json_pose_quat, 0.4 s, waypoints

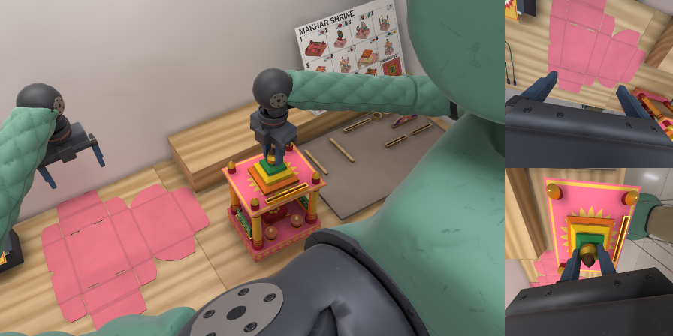R 583 -121 302, 0 0 -100, -98 -18 0, 31. L 808 304 318, 0 0 -100, 0 -100 0, 110. Base. Camera 7 294 1043, 57 -35 -74, -56 -83 -4
{"right": {"position": [0.583, -0.121, 0.302], "rotation": [0.001, -0.767, 0.642, 0.000], "gripper": 0.031}, "left": {"position": [0.808, 0.304, 0.318], "rotation": [0.000, 1.000, 0.000, -0.001], "gripper": 0.110}, "base": [0.000, 0.000, 0.000]}

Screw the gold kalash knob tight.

{"right": {"position": [0.583, -0.121, 0.299], "rotation": [0.000, -0.767, 0.641, 0.000], "gripper": 0.001}, "left": {"position": [0.809, 0.303, 0.318]}}
